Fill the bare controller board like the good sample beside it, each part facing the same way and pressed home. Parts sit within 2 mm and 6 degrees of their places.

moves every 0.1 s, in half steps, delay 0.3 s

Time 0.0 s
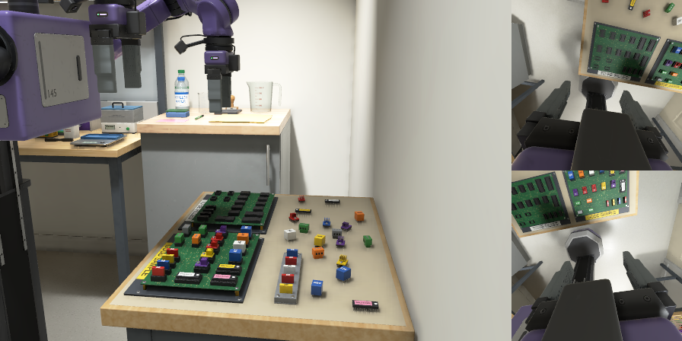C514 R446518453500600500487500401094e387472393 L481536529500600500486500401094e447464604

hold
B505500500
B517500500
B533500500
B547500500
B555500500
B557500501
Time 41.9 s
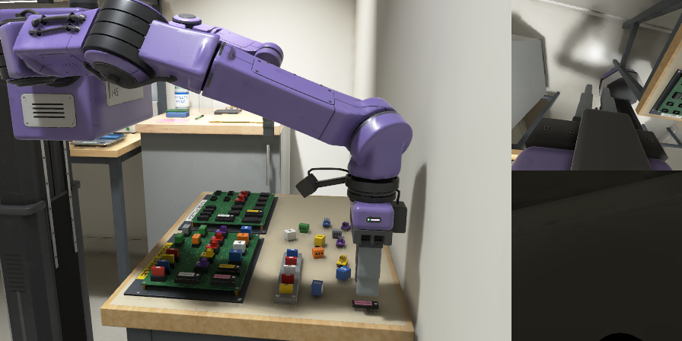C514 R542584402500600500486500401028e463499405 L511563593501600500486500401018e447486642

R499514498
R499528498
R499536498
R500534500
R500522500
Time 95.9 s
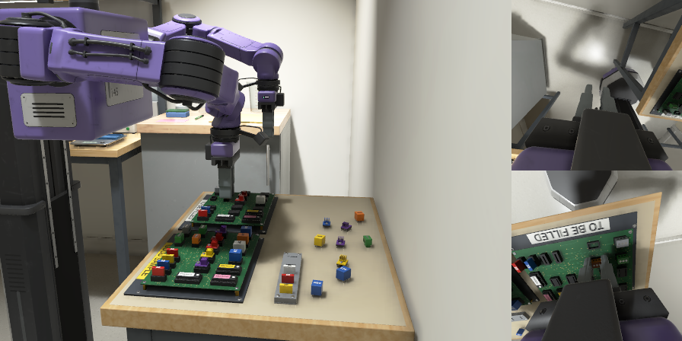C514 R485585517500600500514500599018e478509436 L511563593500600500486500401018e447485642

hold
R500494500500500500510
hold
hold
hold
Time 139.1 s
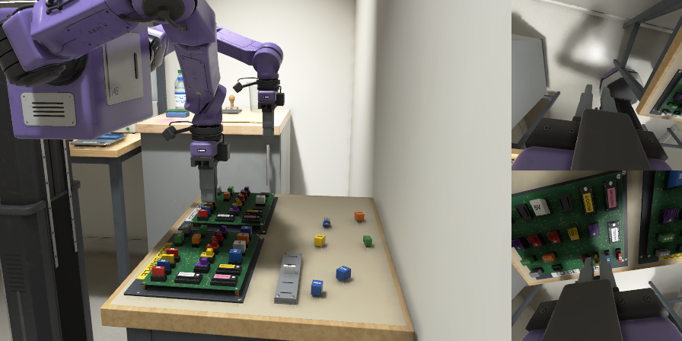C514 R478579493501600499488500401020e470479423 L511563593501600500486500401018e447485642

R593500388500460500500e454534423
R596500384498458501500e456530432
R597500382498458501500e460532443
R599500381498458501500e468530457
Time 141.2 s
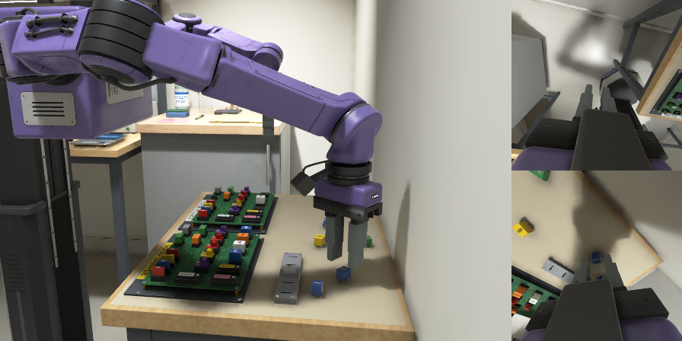C514 R538584424501600500569500428030e462499404 L511563593501600500486500401018e447485642

R500532500
R500522500
R500510500500500500470
hold
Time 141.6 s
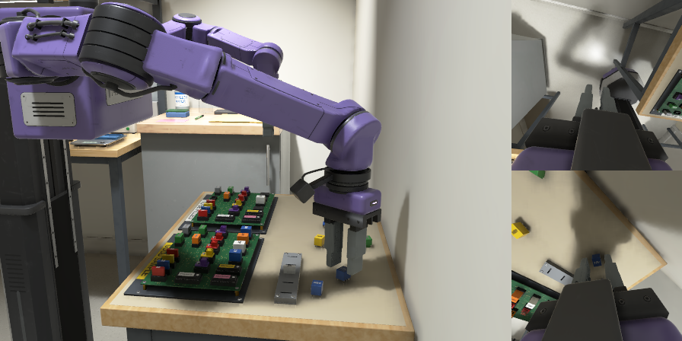C514 R538587424501600500569499428030e462501404 L511563593501600500486500401018e447485642

hold
hold
R500496500
R500472500
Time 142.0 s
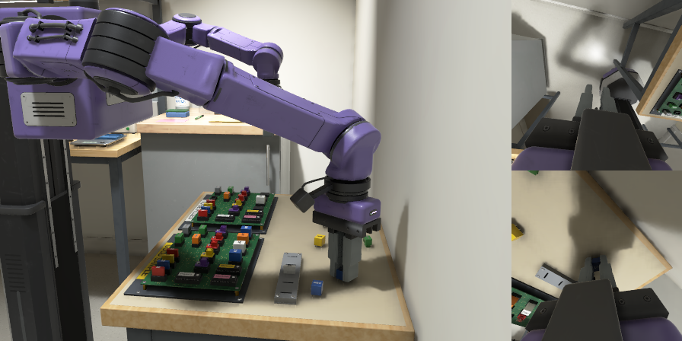C514 R538590424500600500569500428014e462503405 L511563593501600500486500401018e447485642

R499446503500502500500
R491444516500506500500
R482462537501512502500
R469484568501522502500e497480499
R459494596500532500500e504480505
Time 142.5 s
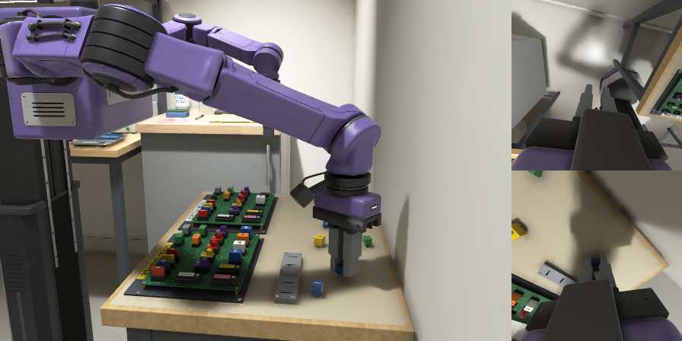C514 R538585424501600500569499427014e461499404 L511563593500600500486500401018e447485642

R447494622500542500500e506476509
R440488636500546500500e514468520
R436482642501548502500e520464529
R435478644501550502500e527460541
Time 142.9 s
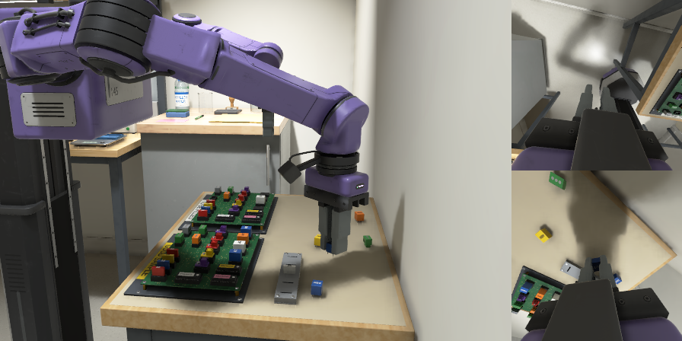C514 R534582433500600500560500420014e461496403 L511563593500600500486500401018e447485642

R437478644503550501500e530458548
R437484644500550500500e534460559
R436492642500550500500
R436496642500548500500
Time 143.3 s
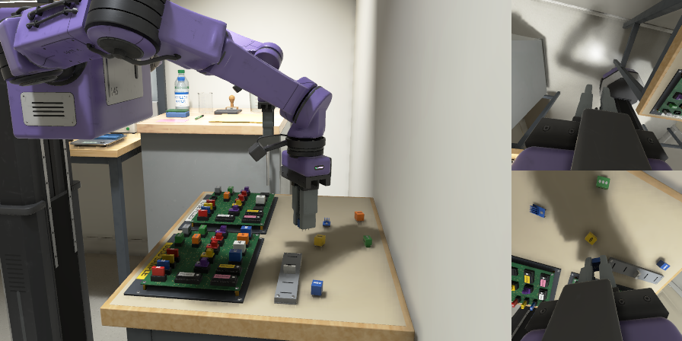C514 R523579456500600499537499407014e464490408 L511563593501600500486500401018e447485642

R440500631502546499500e535472583
R447502616503540501500e530478581
R460508589503532501500e523492564
R471516563503522501500e519498553
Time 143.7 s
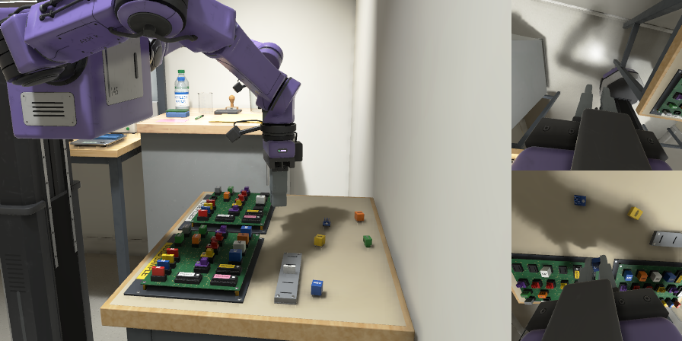C514 R512577480500600499509499400014e470483419 L511563593500600500486500401018e447485642

R485530534502512499500e514514531
R493540516e513520521
R499534503500502500500e508518510
Re505510507
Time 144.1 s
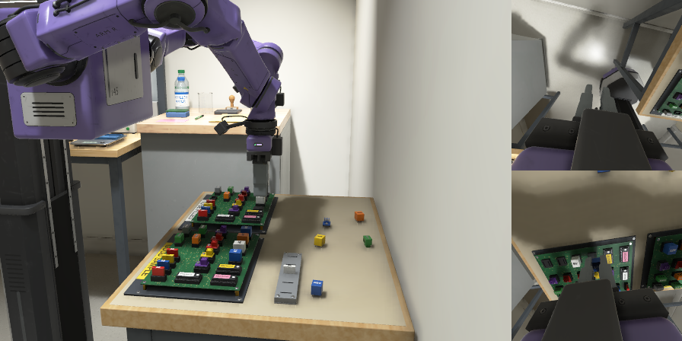C514 R504579498500600500487500401014e475481433 L511563593501600500486500401018e447485642

hold
hold
hold
R500504500
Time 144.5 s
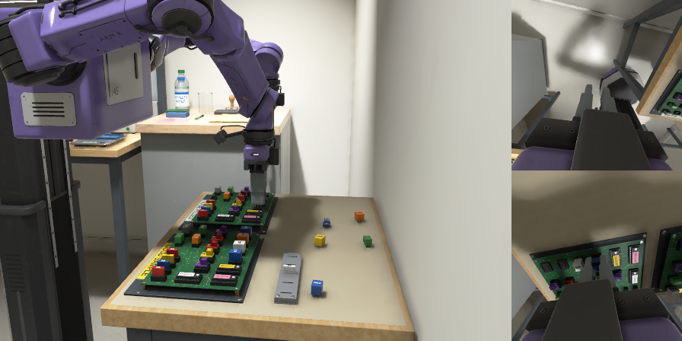C514 R504584499500600500486500401014e476483434 L511563593501600500486500401018e447485642

R500510500499500498500
R499510498
R499508496
R500506500
R501506504
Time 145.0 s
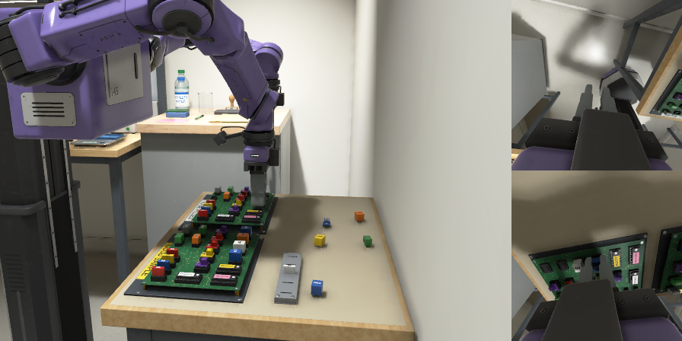C514 R504584499500600500486500401014e476484434 L511563593501600500486500401018e447485642

R501508504
R500516500
R500522500502500499500
R500528500e505524496
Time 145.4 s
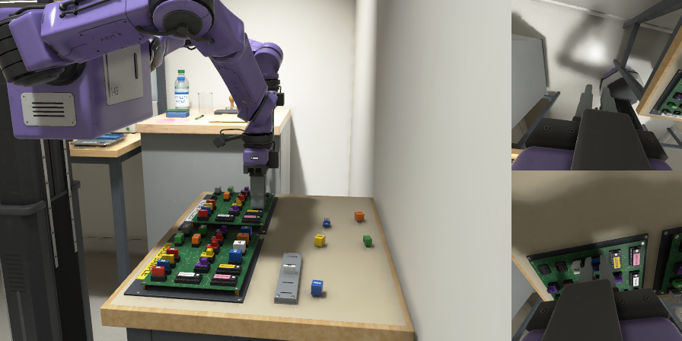C514 R504585499501600499486499401014e476484435 L511563593501600500486500401018e447485642

R500530500e505524496
R500526500e504518500
R500512500e501504502
R500498500e498494501
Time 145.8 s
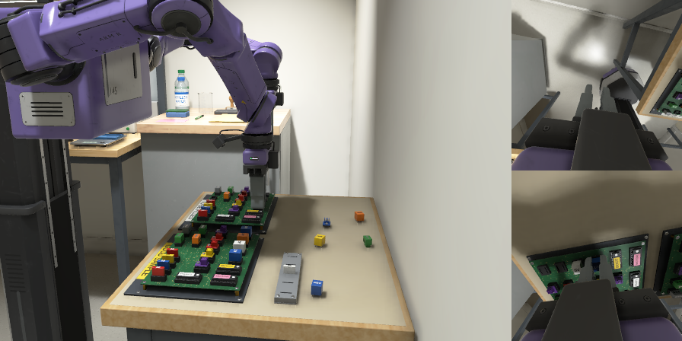C514 R504586499501600499486500401014e476485434 L510563593501600500486500401018e447485642

R500494500e497492497
Re499498498
hold
hold
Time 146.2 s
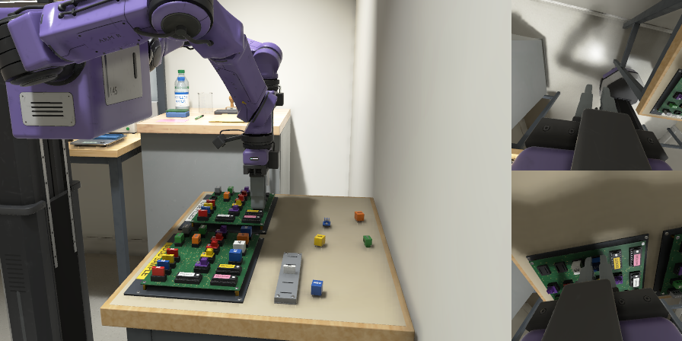C514 R504586499501600500486500401014e476484434 L511563593501600500486500401018e447485642

hold
hold
R500494500499500498510
hold
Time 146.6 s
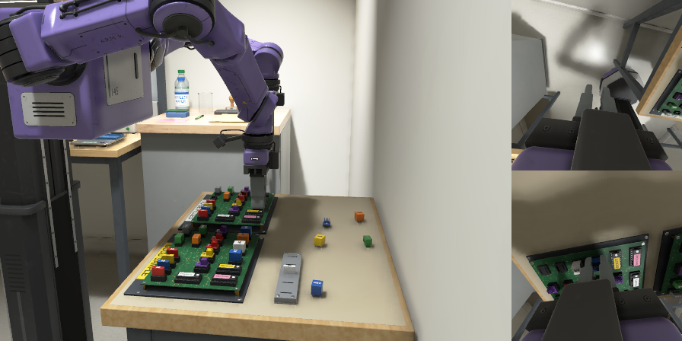C514 R504586499500600500486500401014e476485434 L511563593500600500486500401018e447485642

R498496501
hold
R500490500
R500472500
R502460488500494500500
